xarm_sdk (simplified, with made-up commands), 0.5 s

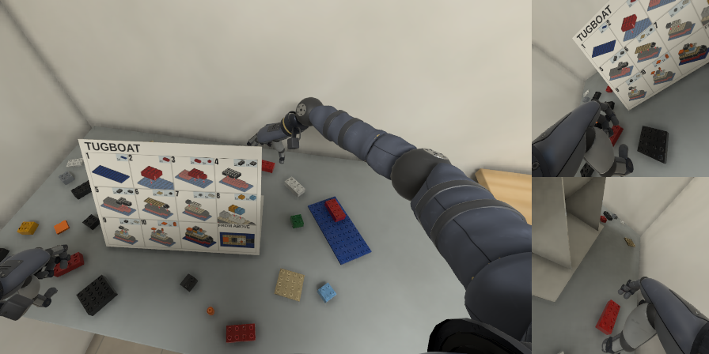R 662 -86 62, 1 3 -100, 41 91 3, 82, tips 15 -2 124, 24 95 126, 6 94 125, -10 40 66, -21 39 60. L 330 402 111, 0 0 -100, -100 10 0, 22, tips 17 -21 107, 17 -73 107, 6 -44 74, -10 -40 66, -22 -39 59. Base. Camera 124 -9 666, 60 -8 -79, -13 -99 0
right.set_servo_cartesian([662.4, -85.5, 62.3, 178.2, -0.5, 155.9])
right.set_gripper_position(722)
right.move_thumb(15.0, -1.8, 124.4)
right.move_index(23.7, 95.0, 125.7)
right.move_middle(6.1, 94.4, 125.4)
right.move_ring(-9.6, 40.4, 66.1)
right.move_little(-21.4, 38.7, 59.9)
left.set_servo_cartesian([330.3, 401.9, 110.9, 179.8, 0.1, -95.5])
left.set_gripper_position(196)
left.move_thumb(16.5, -21.1, 106.5)
left.move_index(16.9, -72.8, 107.3)
left.move_middle(6.1, -43.7, 74.4)
left.move_ring(-10.1, -40.3, 65.9)
left.move_little(-21.7, -39.3, 59.5)
base.move(0.0, 0.0, 0.0)

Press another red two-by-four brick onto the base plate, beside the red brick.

right.set_servo_cartesian([671.1, -79.3, 23.1, 178.0, 0.0, 153.9])
right.set_gripper_position(718)
right.move_thumb(15.1, -1.7, 124.5)
right.move_index(23.6, 94.3, 125.7)
right.move_ring(-9.7, 40.5, 65.8)
right.move_little(-21.0, 39.2, 59.5)
left.set_servo_cartesian([330.1, 401.3, 111.3, 179.8, 0.1, -95.5])
left.set_gripper_position(194)
left.move_thumb(16.5, -21.1, 106.7)
left.move_index(16.9, -72.9, 107.4)
left.move_middle(6.1, -43.7, 74.7)
left.move_ring(-10.1, -40.2, 65.8)
left.move_little(-21.3, -39.5, 59.3)
